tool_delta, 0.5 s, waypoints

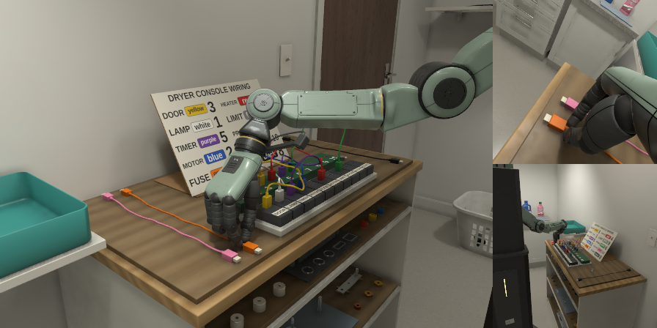R -12 384 694, 8 99 -7, -66 0 -75, 0, tips 20 45 149, 22 67 150, 8 52 89, -13 48 80. Base. Camera 1267, 0 32 95, 100 0 0

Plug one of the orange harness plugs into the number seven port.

R554500507500500499500t501508497i501493498m500499496r500500496
